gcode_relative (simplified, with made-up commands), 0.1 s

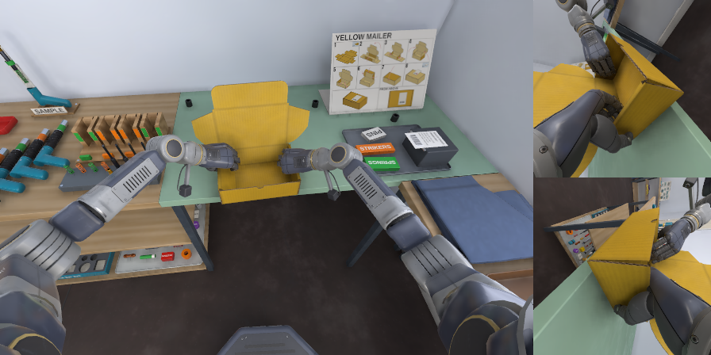R 648 -102 783, 70 5 -72, -10 99 -3, 3, tips 14 33 124, 19 52 125, 4 52 124, -13 52 122, -28 51 109. L 627 114 803, 47 3 -88, -11 99 -3, 32, tips 15 -23 124, 21 -72 125, 4 -67 125, -12 -66 122, -28 -90 109. Base. Camera 105 -1 1400, 62 -3 -78, -4 -100 0

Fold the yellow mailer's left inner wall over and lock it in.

T1 G91 G1 X0.0 Y0.0 Z0.0 A0.0 B0.0 C0.0 S0.0
T2 G91 G1 X0.3 Y0.2 Z-0.7 A0.0 B0.0 C0.0 S14.0
T2 M100 (thumb) 0.9 -1.6 0.2
T2 M100 (index) 0.0 1.5 0.3
T2 M100 (ring) 0.1 2.0 0.0
